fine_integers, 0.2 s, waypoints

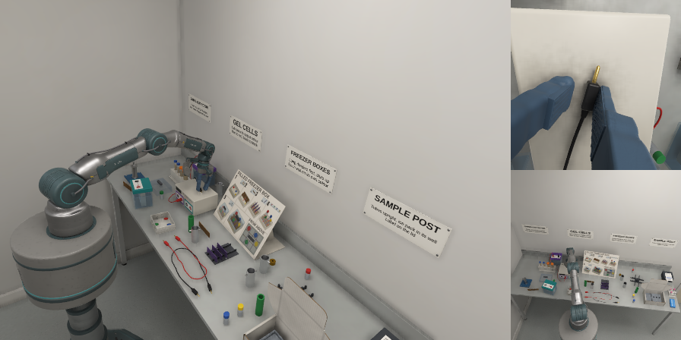R 701 228 967, -19 -5 -98, -96 23 17, 25. Base. Camera -20 -1203 1920, 55 70 -45, 81 -58 8
70108,22781,96714,18363,-23223,-1169,2481,0,0,0

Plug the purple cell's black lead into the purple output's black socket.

70129,22806,96364,18345,-23213,-1157,1481,5,-6,-1
